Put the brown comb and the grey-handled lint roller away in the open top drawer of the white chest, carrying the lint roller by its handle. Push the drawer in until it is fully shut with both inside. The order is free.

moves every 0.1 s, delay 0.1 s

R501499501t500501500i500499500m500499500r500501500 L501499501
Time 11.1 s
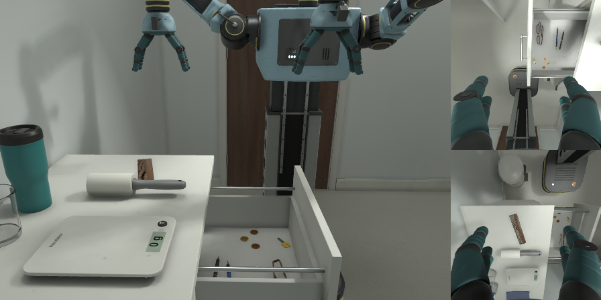C521 R455529489500600500600500498112t519434631i519566631m481566631r481434631e456465565 L555526450500600500400500503111t519566631i519434631m481434631r481566631e622480487

R500509505500499500500t500512500i500488500m500488500r500512500 L507498503
R498524512500497500500 L516495505
R495542520500495500500t500511499i500489499m500489499r500511499 L526492507
R493556525500494500500t500511499i500490499m500490499r500510499 L534489508
R491567524500492500500t500512500i500489500m500489500r500511500 L540488510
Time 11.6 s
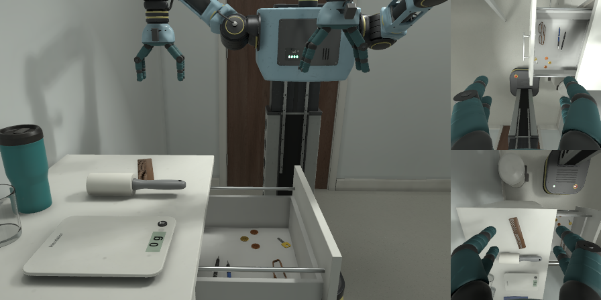C521 R454536491500600500600500500092t519446631i519554631m481554631r481446631e455467567 L559525450500600500400500503111t519566631i519434631m481434631r481566631e626480487

R490573519500491500500t500513500i500488500m500488500r500512500 L545487511
R489573505500491501500t500512500i500488500m500488500r500512500 L548486511
R487570487500490501500t500505500i500489500m500489500r500511500 L550485511
R487560465500491501500t500504500i500495500m500495500r500505500 L551485511
R488546446499491501500t500501500i500499500m500499500r500501500 L551485511
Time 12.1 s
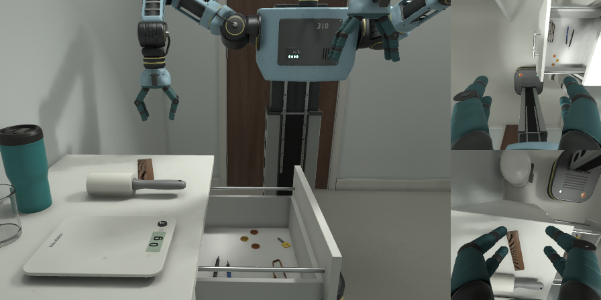C521 R449567494500600501599499514057t519464631i519537631m481537631r481463631e449474563 L579519455499600500400499503111t519566631i519434631m481434631r481566631e643478491

R490535437499493501500t500510499i500487498m500487498r500513498e470584457 L547486511e536499518
R492529438499495501500t500502500i500497500m500497500r500503500 L542487510e530499517
R492527445t500510498i500484497m500484497r500516497e494627471 L537489510e525500516
R492530458499500500500t500496501i500504501m500504501r500496501e508611473 L533490509
R496530469 L529491508
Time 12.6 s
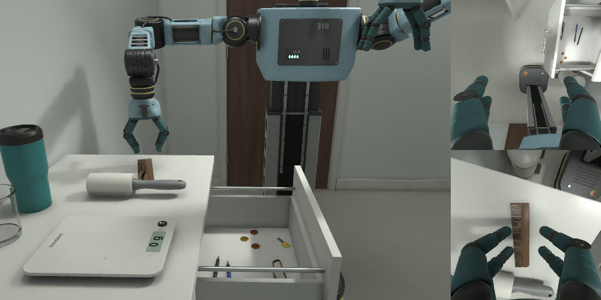C521 R445582470501600501597499523038t519472630i519526630m481526630r481474630e438510547 L596514459499600500400499503111t519566631i519434631m481434631r481566631e658478498

R501522481499500501500t500494501i500508501m500508501r500492501 L521494506
hold
hold
hold
hold
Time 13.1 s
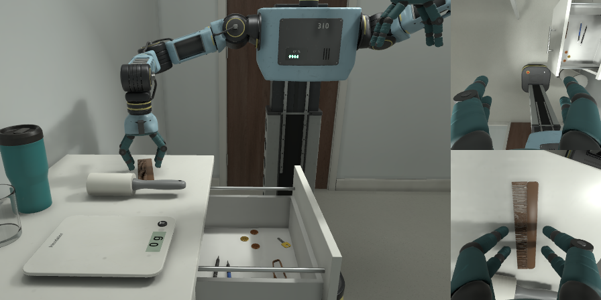C521 R444589464500600500597500523051t519466631i519534631m481534631r481466631e442529541 L602512460500600500400500502111t519566631i519434631m481434631r481566631e664479501

hold
hold
L502500501
R501498502
L502499502
R501498502
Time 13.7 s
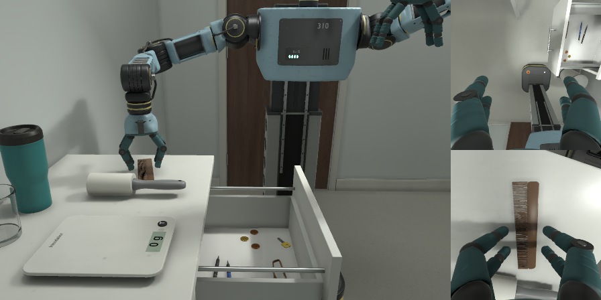C521 R444589464500600500597500523052t519466631i519534631m481534631r481466631e442529541 L602512460500600500400500503111t519566631i519434631m481434631r481566631e663479501

hold
L502500501
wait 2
R501501502
R502503502
R502505502
R502506501
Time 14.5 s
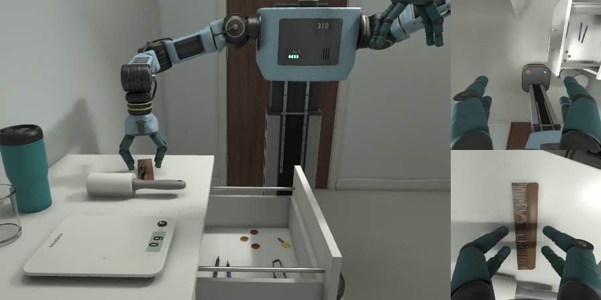C521 R444589464500600500597500523052t519466631i519534631m481534631r481466631e442529541 L603512460500600500400500503111t519566631i519434631m481434631r481566631e664479501

R502506501
R502506501
R502506501
R501507501
R501507501
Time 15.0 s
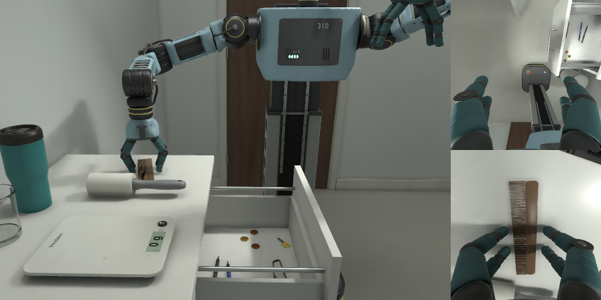C521 R445592464500600500597500523052t519466631i519534631m481534631r481466631e442530541 L603512460500600500400500503111t519566631i519434631m481434631r481566631e664479501

R501507501
R501499501
Rm500501500
Ri500501500
hold
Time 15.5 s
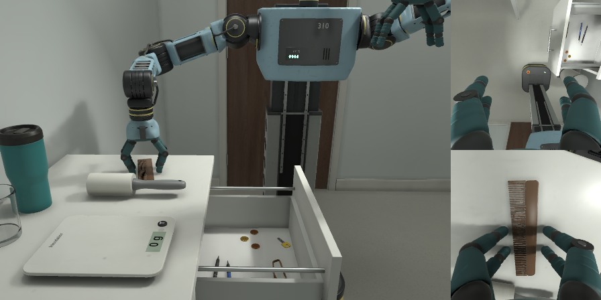C521 R445592464500600500597500523052t519466631i519533631m481533631r481466631e442531541 L603512460500600500400500503111t519566631i519434631m481434631r481566631e664479501

hold
hold
Rt500505500i500495500m500495500r500505500
hold
Rt500505500i500495500m500495500r500505500
Rt500505500i500495500m500495500r500505500
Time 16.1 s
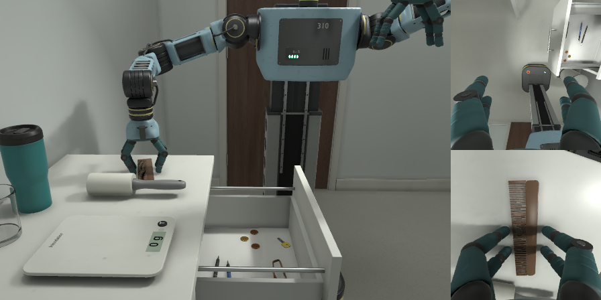C521 R445592464500600500597500523046t519469631i519531631m481531631r481469631e442530541 L603512460500600500400500503111t519566631i519434631m481434631r481566631e664479501

Rt500505500i500495500m500495500r500505500
Rt500505500i500495500m500495500r500505500
Rt500505500i500495500m500495500r500505500
Rt500505500i500495500m500495500r500505500
Rt500502500i500498500m500498500r500502500
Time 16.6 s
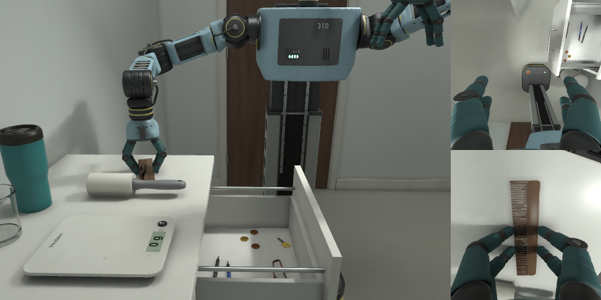C521 R445592464500600500597500523033t519476631i519525631m481525631r481476631e442530541 L603512460500600500400500503111t519566631i519434631m481434631r481566631e664479501

Rt500504498i500494498m500493498r500507498
Rt500505498i500492497m500492497r500508497
Rt500506499i500491498m500491498r500509498
Rt500505499i500492498m500493498r500508498
Rt500504499i500493498m500493498r500508498
Rt500505499i500491498m500491498r500509498
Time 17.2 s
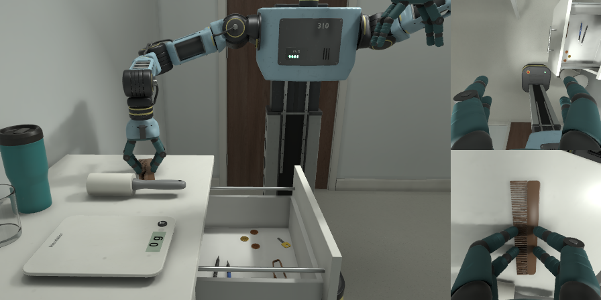C521 R445592464500600500597500523022t519481630i519519630m481519630r481481630e442530541 L603512460500600500400500503111t519566631i519434631m481434631r481566631e664479501

Ri500490497m500490497r500510497
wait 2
R502490501500499500500
R506480500500497500500
R523476494500490500500
R542479489500482500500
R560487483500475500500
R570493480500471500500
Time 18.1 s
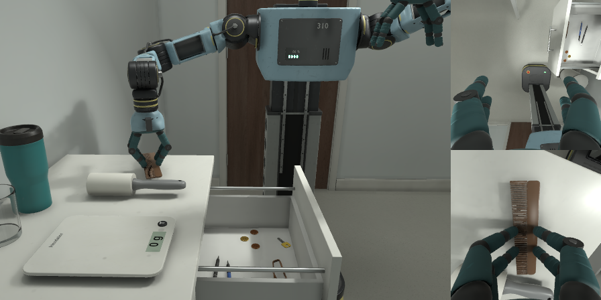C521 R451586462500600500595500532022t519481630i519519630m481519630r481481630e442530539 L602512460500600500400500503111t519566631i519434631m481434631r481566631e664479501

R575497479500469500500
R576498479500468500500
R577498479500467500500
R577498478500467499500
R577498478500467499500
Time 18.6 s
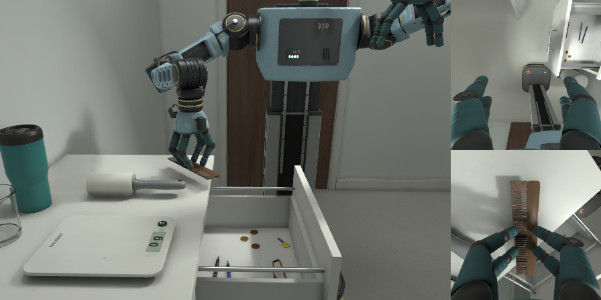C521 R480585454500600501573500569022t519481630i519519630m481519630r481481630e452541524 L603512460500600500400500503111t519566631i519434631m481434631r481566631e664479501

R576499479499468499500
R575504480499469500500
R569513481499471500500
R552533486499478500500
R532554492499486499500
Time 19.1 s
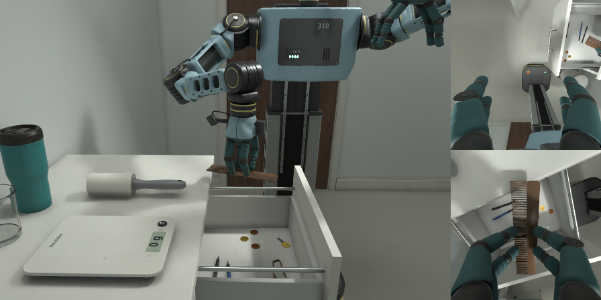C521 R511586445500600501535499594022t519481630i519519630m481519630r481481630e469545507 L603512460500600500400500503111t519566631i519434631m481434631r481566631e664479501

R515569497
R504576500
R500579502
R498579502
R498577502
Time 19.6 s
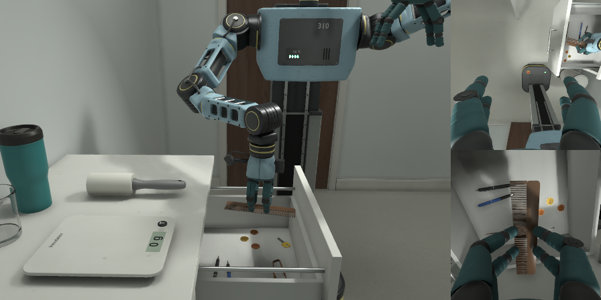C521 R520612442500600501523499597022t519481630i519519630m481519630r481481630e478552506 L603512460500600500400500503111t519566631i519434631m481434631r481566631e664479501

R497572502
R497561502
R497547503
R497529503
hold
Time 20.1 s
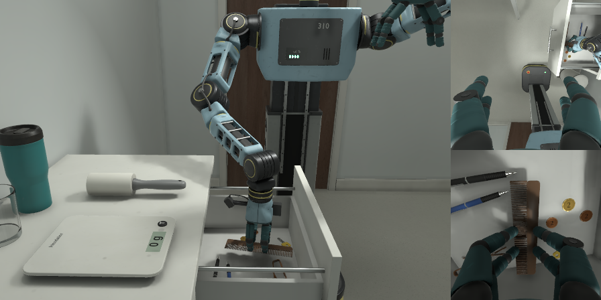C521 R520639442500600501523499597022t519481630i519519630m481519630r481481630e488557506 L603512460500600500400500503111t519566631i519434631m481434631r481566631e664479501

hold
R499502501
hold
hold
hold
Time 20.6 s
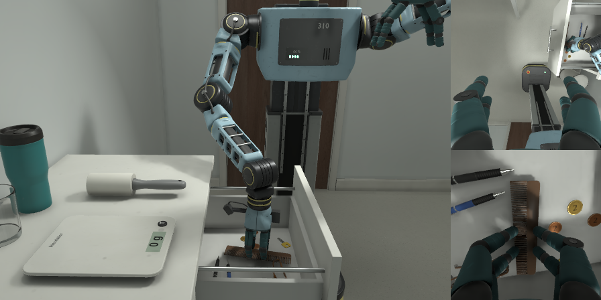C521 R519643442500600500523500597022t519481630i519519630m481519630r481481630e489558506 L603512460500600500400500503111t519566631i519434631m481434631r481566631e664479501

R499500501
R499503501
R499505501
R500506501
R500506501
R501506501
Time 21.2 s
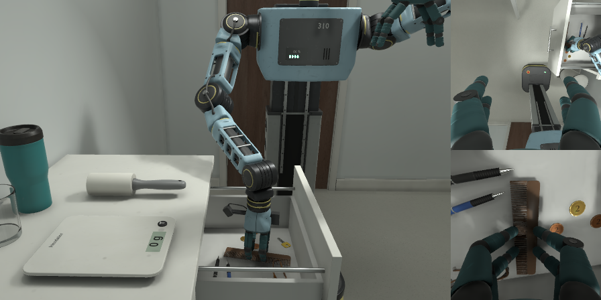C521 R519645442500600500523500597022t519481630i519519630m481519630r481481630e490558506 L603512460500600500400500503111t519566631i519434631m481434631r481566631e664479501

R500507501
R500507501
R500499501
hold
hold
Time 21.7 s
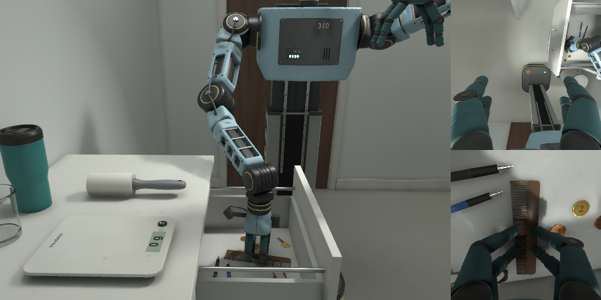C521 R519646442500600500523500597022t519481630i519519630m481519630r481481630e492558506 L603512461500600500400500503111t519566631i519434631m481434631r481566631e664479501

hold
hold
hold
R499498501i500491497
R499495501t500502499i500494498m500494498r500506498
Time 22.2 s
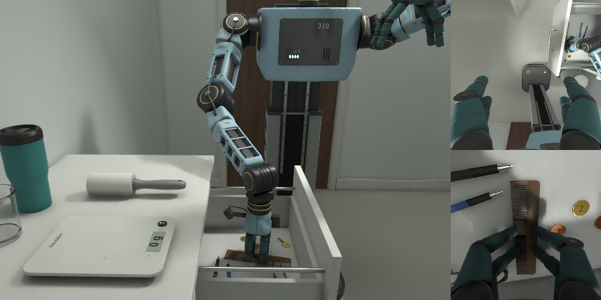C521 R519646442500600500523500597022t519481630i519519630m481519630r481481630e492558506 L603512460500600500400500503111t519566631i519434631m481434631r481566631e664479501

R499485501t500493500i500505500m500505500r500496500
R500472501t500485501i500515501m500515501r500486501
R500455501t500484501i500518501m500517501r500483501
R500441502i500513501
R500430502
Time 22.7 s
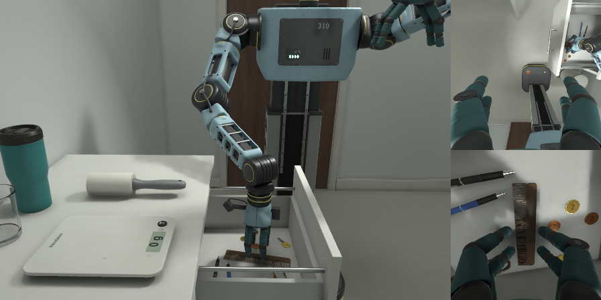C521 R519639442500600500523500597045t519468631i519529631m481529631r481471631e486557507 L603512460500600500400500503111t519566631i519434631m481434631r481566631e664479501

R499424501
R497421501
R494420500501499500500
R485422499501498500500
R475426496501497500500
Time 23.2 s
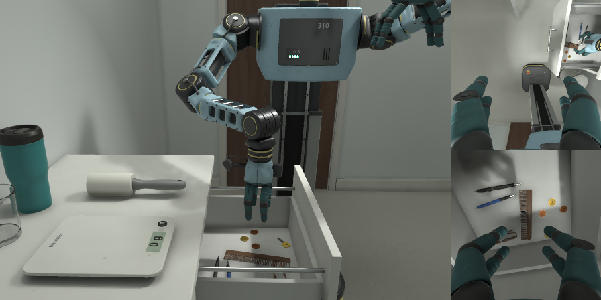C521 R518609442500600499523501597055t519464631i519536631m481535631r481464631e475550506 L603512460500600500400500503111t519566631i519434631m481434631r481566631e664479501

R461434493501496500500
R449443490501495500500e480476499
R438455488501494500500
R430465487501493500500
R426474487500492501500
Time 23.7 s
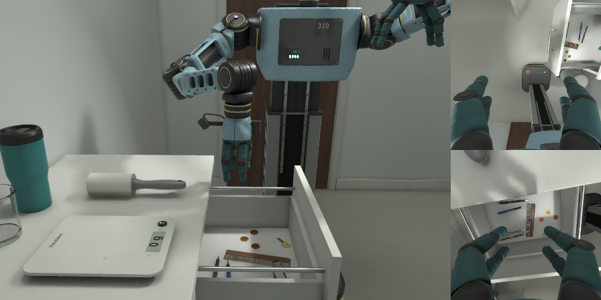C521 R502583439501600500518500598055t519464631i519536631m481535631r481464631e466540506 L603512460500600500400500503111t519566631i519434631m481434631r481566631e664479501

R424479486500492501500
R425484486500492501500
R427489486500493501500
R439499489499494501500
R454507492499496501500
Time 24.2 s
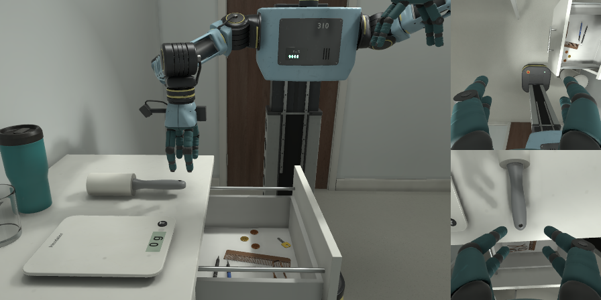C521 R472575432501600501506499600055t519464631i519536631m481535631r481464631e459531507 L603512460500600500400500503111t519566631i519434631m481434631r481566631e664479501

R473509496
hold
hold
hold
hold
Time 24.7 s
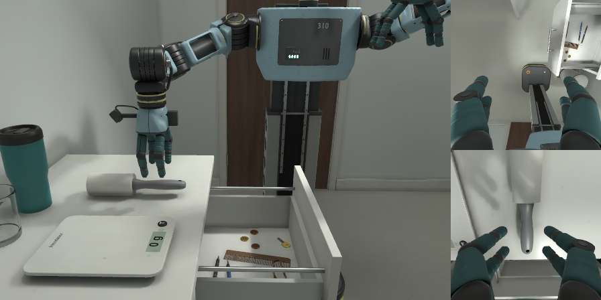C521 R459577430500600500503500600055t519464631i519536631m481535631r481464631e459529506 L603512460500600500400500503111t519566631i519434631m481434631r481566631e664479501

hold
hold
R501500501
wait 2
R501511502t500505500i500495500m500495500r500505500
R502523504
R502530504t500505500i500495500m500495500r500505500
R501530503t500505500i500495500m500495500r500505500
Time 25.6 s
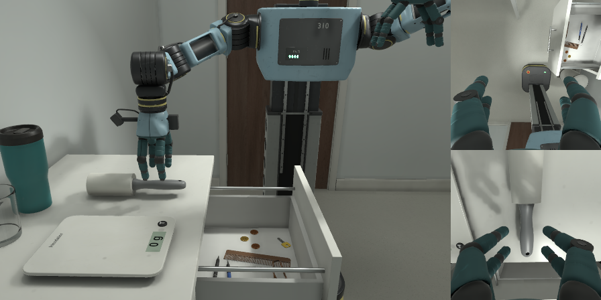C521 R460579430500600500503500600051t519466631i519534631m481534631r481466631e459531507 L603512460500600500400500503111t519566631i519434631m481434631r481566631e664479501

R501521502t500505500i500495500m500495500r500505500
Rt500505500i500495500m500495500r500505500
Rt500505500i500495500m500495500r500505500
Rt500505500i500495500m500495500r500505500
Rt500505500i500495500m500495500r500505500
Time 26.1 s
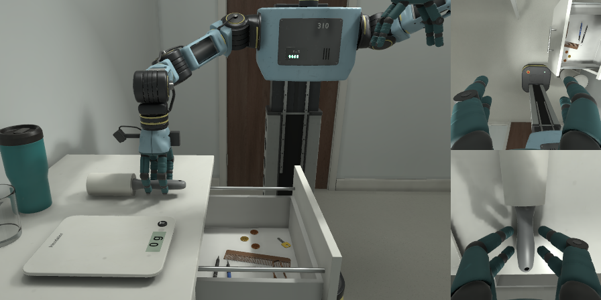C521 R460589431500600500503500600035t519475631i519526631m481526631r481473631e460533508 L603512460500600500400500503111t519566631i519434631m481434631r481566631e664479501

Rt500505500i500495500m500495500r500505500
Rt500505500i500495500m500495500r500505500
Rt500505500i500495500m500501500r500501500
Rt500499500i500495500
Rt500503499i500494498m500493498r500507498
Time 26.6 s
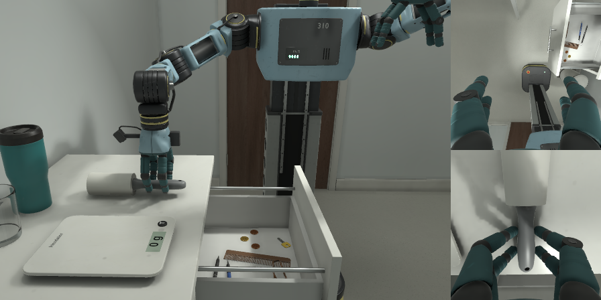C521 R460589431500600500503500600022t519481631i519520631m481522631r481478632e460533508 L603512460500600500400500503111t519566631i519434631m481434631r481566631e664479501

Rt500509497i500487495m500485496r500515495
Rt500515494i500480491m500478492r500522491
R501493502500499500500t500515494i500480491m500479492r500523491
R503481502500498500500m500479492r500522491
R513474504500490500500
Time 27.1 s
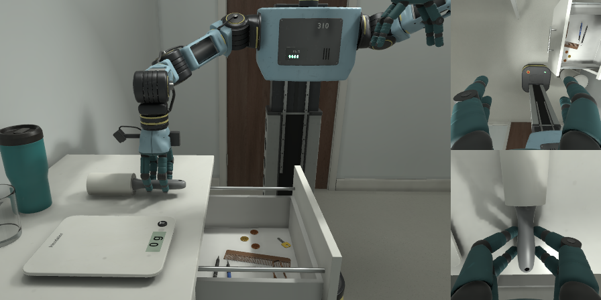C521 R460589431500600500503500600019t519482631i519518631m481520631r481480631e460533508 L603512460500600500400500503111t519566631i519434631m481434631r481566631e664479501

R529475508500478500500
R543482512500467500500
R551491515500461500500
R554498516500459500500
R555503516500458500500
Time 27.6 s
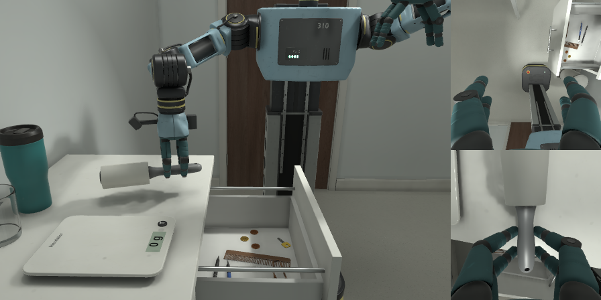C521 R471580434500600500472500596019t519482631i519518631m481520631r481480631e458532509 L603512460500600500400500503111t519566631i519434631m481434631r481566631e664479501

R556505515500457500500
R556506515501457500500
R556507515501457500500e513510492
R555508515500457500500e515511491
R554516515500458499500
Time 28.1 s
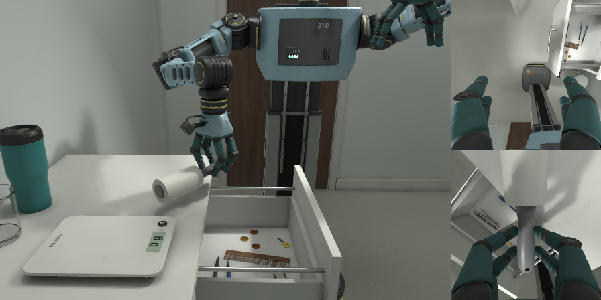C521 R494582439499600500422499563019t519482631i519518631m481520631r481480631e460535508 L603512460500600500400500503111t519566631i519434631m481434631r481566631e664479501

R552528515500459499500
R544546513500466499500
R532562509500476500500
R518574506499486500500
R508580503
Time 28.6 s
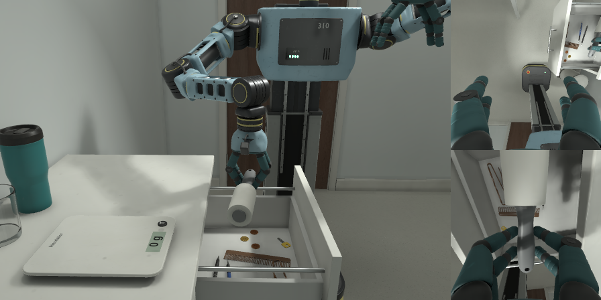C521 R512593444500600500402500518019t519482631i519518631m481520631r481480631e467541505 L603512460500600500400500503111t519566631i519434631m481434631r481566631e664479501

R502582502
R500580502
R499572502
R498560502
R498544501
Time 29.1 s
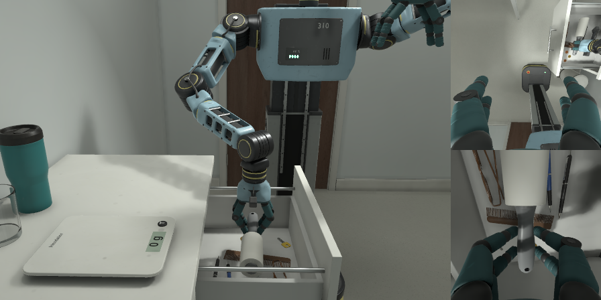C521 R516629445500600501400500509019t519482631i519518631m481520631r481480631e476551506 L603512460500600500400500503111t519566631i519434631m481434631r481566631e664479501

R498529501
R498518500
R499511501
R499507501
hold
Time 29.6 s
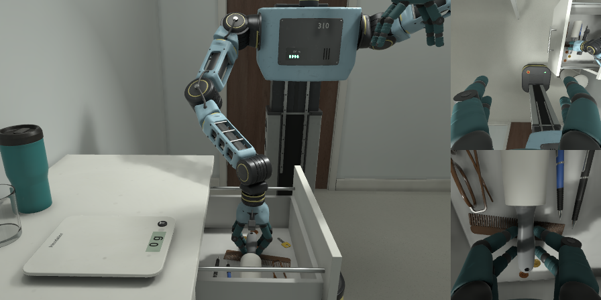C521 R515642445500600500400500509019t519483631i519518631m481520631r481480631e482555506 L603512460500600500400500503111t519566631i519434631m481434631r481566631e664479501

R500501501
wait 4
R499500501
hold
hold
hold
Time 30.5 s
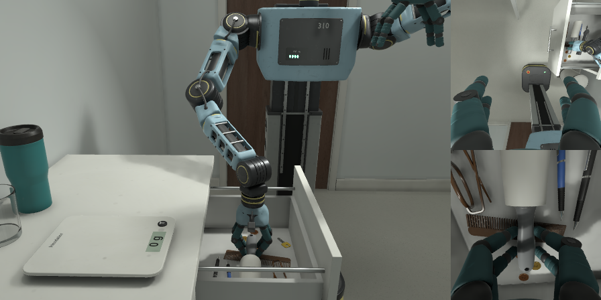C521 R515643445500600500400500510019t519483631i519518631m481520631r481480631e483555506 L603512460500600500400500503111t519566631i519434631m481434631r481566631e664479501

hold
Rt500507498i500490497m500489497r500511497
Rt500499500i500499500m500499500r500499500
Rt500498500i500502500m500502500r500498500
Rt500496500i500504500m500504500r500496500
Rt500494500i500507500m500506500r500495500
Rt500494500
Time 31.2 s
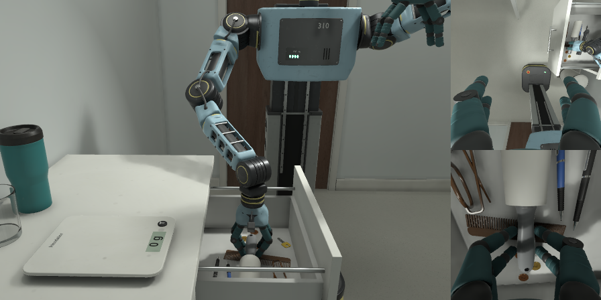C521 R515643445500600500400500510026t519479631i519521631m481524631r481476631e483555506 L603512460500600500400500503111t519566631i519434631m481434631r481566631e664479501

Rm500502500r500498500
hold
Rm500499500
hold
R500494501
R500484501
R500469501
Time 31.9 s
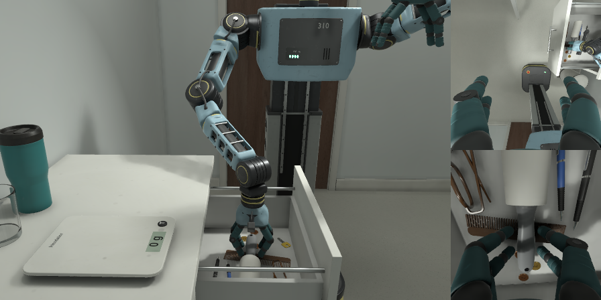C521 R515643445500600500400500510036t519474631i519526631m481526631r481474631e482555506 L603512460500600500400500503111t519566631i519434631m481434631r481566631e664479501

R499452501
R500437501
R500426501e476481499
R504422503
R511421506501499501500
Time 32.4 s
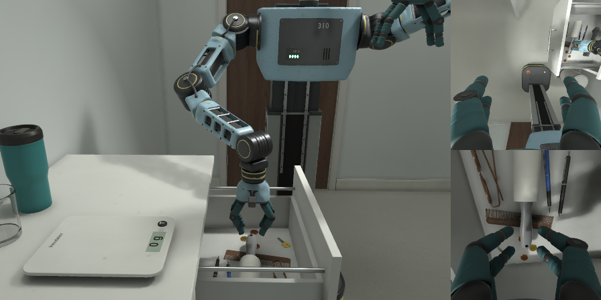C521 R515624445500600499400500510036t519474631i519526631m481526631r481474631e473549507 L603512460500600500400500503111t519566631i519434631m481434631r481566631e664479501

R525428511500499503500
R542440517500498506500
R557457523499498508500
R568474528498498510500
R574486530498497510500
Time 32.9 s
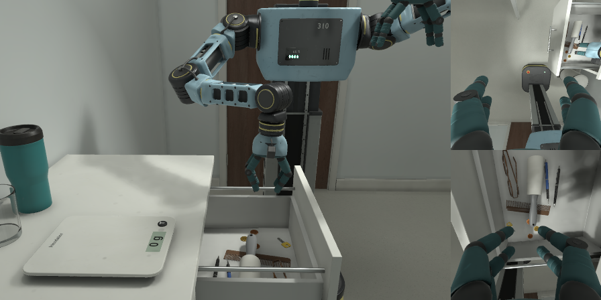C521 R527597449495600498400495508036t519474631i519526631m481526631r481474631e473543502 L603512460500600500400500503111t519566631i519434631m481434631r481566631e664479501

R577494531498497510500e558494472
R577500531497497511500e564486472
R575508531497498512500e570482476
R564523528496498513500e572491487
R549543523495498514500e568504501
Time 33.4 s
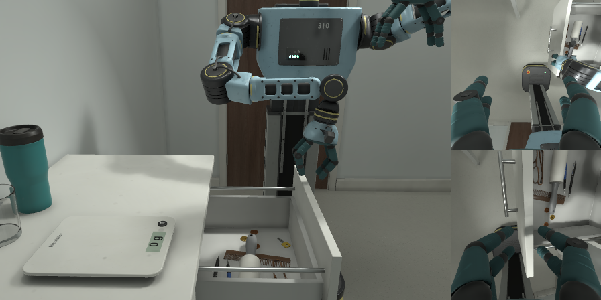C521 R557594461479598494402480505036t519474631i519526631m481526631r481474631e497541492 L603512460500600500400500503111t519566631i519434631m481434631r481566631e664479501

R531560516494498514500e559515512
R514570509493499513500e549521519
R498567505494499510500
R486556502495499507500
R483539502
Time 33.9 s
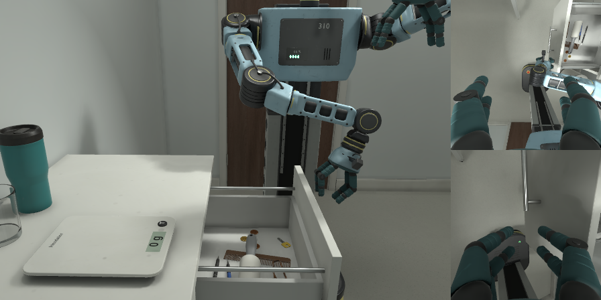C521 R570617468460591487408461506036t519474631i519526631m481526631r481474631e521545495 L603512460500600500400500503111t519566631i519434631m481434631r481566631e664479501

R486522501
hold
hold
R499500501500500500500
hold
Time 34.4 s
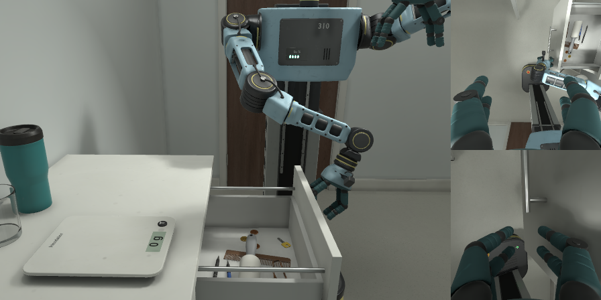C521 R566627468458589484409458506036t519474631i519526631m481526631r481474631e521549498 L603512460500600500400500503111t519566631i519434631m481434631r481566631e664479501

hold
R493499501
R486499501
R475500502
R465500502
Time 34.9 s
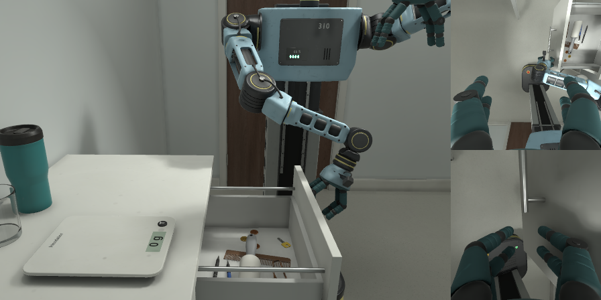C521 R564627468458589484409458506036t519474631i519526631m481526631r481474631e520549497 L603512460500600500400500503111t519566631i519434631m481434631r481566631e664479501

R454500502
R445501503m500502500
R439501503m500503500
R438501503
R438500503m500503500
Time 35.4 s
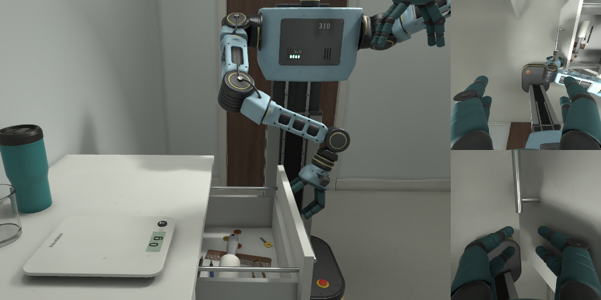C521 R548627468457589484410458506036t519474631i519526631m481524631r481474631e503548495 L603512460500600500400500503111t519566631i519434631m481434631r481566631e664479501

R438500503e446492510
R438500503m500503500
R438500503
R439500503
R441500503
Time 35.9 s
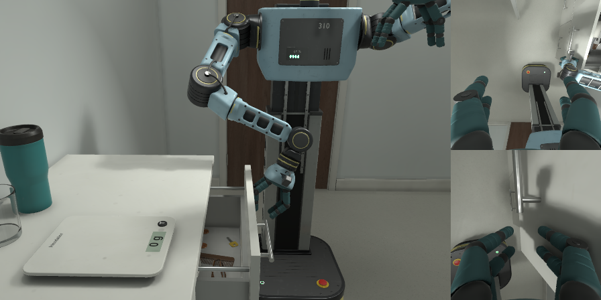C521 R523627469457589484410458506036t519474631i519526631m481525631r481474631e481544498 L603512460500600500400500503111t519566631i519434631m481434631r481566631e664479501

R447500503
R454500503m500504499
R465500503
R474500502
R480500501m500503500
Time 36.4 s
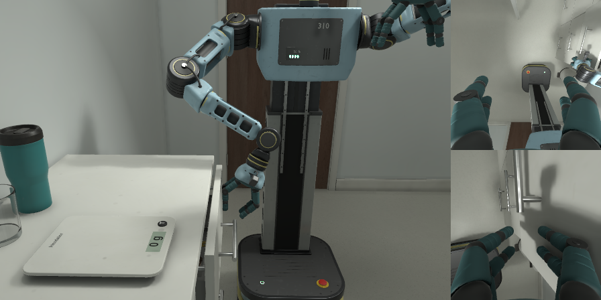C521 R503627469457589484410458506036t519474631i519526631m481526631r481474631e466539505 L603512460500600500400500503111t519566631i519434631m481434631r481566631e664479501

R483500501
R484499501
R486499501
R490499501m500499501
R495500501m500498501
